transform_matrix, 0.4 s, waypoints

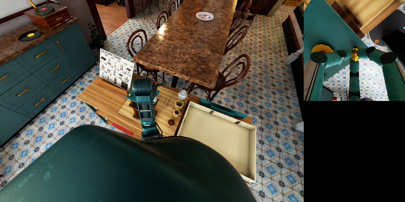R 342 269 380, 5 3 -100, -88 -48 -6, 12, tips 0 -14 151, 13 7 151, -12 7 151. Base. Head 38 59. Camera 84 42 934, 41 32 -85, 62 -79 0
matrix: 0.481 -0.875 0.050 0.342 -0.877 -0.480 0.028 0.269 -0.001 -0.057 -0.998 0.380; gripper: 0.012; thumb: 0.000 -0.014 0.151; index: 0.013 0.007 0.151; middle: -0.012 0.007 0.151
base: 0.000 0.000 0.000
head: 0.665 1.024

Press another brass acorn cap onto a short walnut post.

matrix: 0.481 -0.874 0.069 0.341 -0.877 -0.479 0.044 0.270 -0.005 -0.082 -0.997 0.365; gripper: 0.014; thumb: 0.000 0.009 0.137; index: -0.015 -0.010 0.130; middle: 0.016 -0.011 0.129
base: 0.000 0.000 -0.001
